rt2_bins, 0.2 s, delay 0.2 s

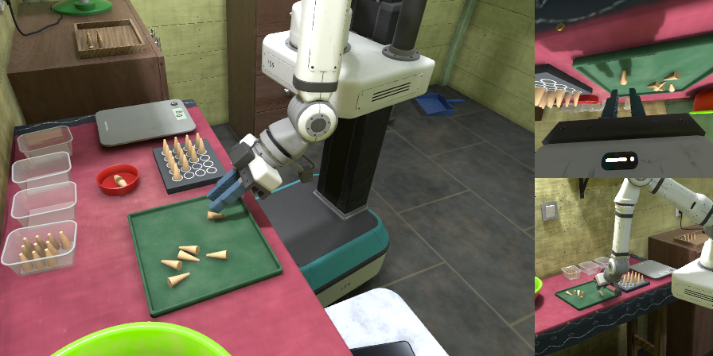R 490 258 48, 70 -23 -68, 30 95 -2, 19. Base. Camera 715 721 506, -46 -64 -62, -83 56 4

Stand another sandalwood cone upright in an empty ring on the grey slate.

0 128 128 128 128 127 127 210 128 128 128
